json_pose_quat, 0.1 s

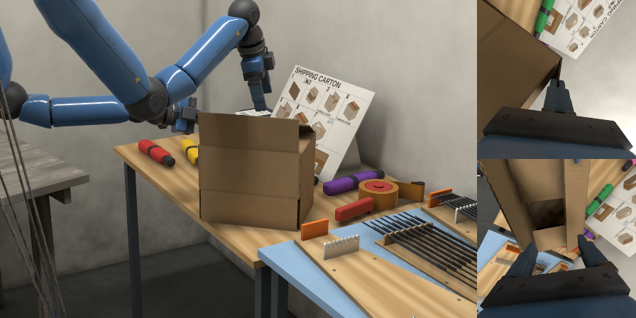R 639 -215 333, 30 2 -95, 74 63 24, 80. L 623 -55 237, 90 -37 -24, 35 29 89, 3. Base. Camera -558 -1566 821, 60 72 -34, 77 -64 0
{"right": {"position": [0.639, -0.215, 0.333], "rotation": [0.132, 0.425, 0.893, 0.072], "gripper": 0.080}, "left": {"position": [0.623, -0.055, 0.237], "rotation": [0.572, 0.550, 0.562, 0.232], "gripper": 0.003}, "base": [0.000, 0.000, 0.000]}

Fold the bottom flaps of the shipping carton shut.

{"right": {"position": [0.615, -0.237, 0.332], "rotation": [0.154, 0.422, 0.890, 0.073]}, "left": {"position": [0.621, -0.059, 0.234], "rotation": [0.570, 0.532, 0.579, 0.240], "gripper": 0.000}}
